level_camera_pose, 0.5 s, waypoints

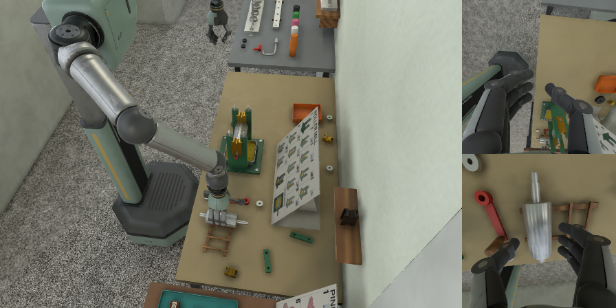R -93 1193 659, -1 100 -1, -22 -1 -97, 65, tips 0 -43 145, 23 40 146, 0 40 147, -23 40 147. L -99 953 1449, 0 100 -1, 99 0 -15, 20, tips 0 20 145, 23 -18 147, 0 -18 147, -23 -18 147. Base. Camera 1277, -4 78 62, 100 5 0
R477798415499600499478499403065t500500500i500500500m500500500r500500500 L475738612500600499599500485020t500500500i500500500m500500500r500500500 B500500500

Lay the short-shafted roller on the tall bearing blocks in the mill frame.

R477811415499600499478499402066 Lr500501500
